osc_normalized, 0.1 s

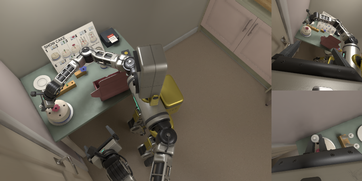R 623 -264 163, 59 4 -81, 8 -100 1, 14. L 347 139 496, 17 -80 -57, -92 -33 19, 110. Base. Camera 293 392 1360, -18 -41 -89, -93 38 2

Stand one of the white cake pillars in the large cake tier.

[-0.031, 0.016, -0.019, 0.000, 0.000, 0.000, 0.82, 0.000, 0.000, 0.000, 0.000, 0.000, 0.000, -1.00, 0.000, 0.000, 0.000]
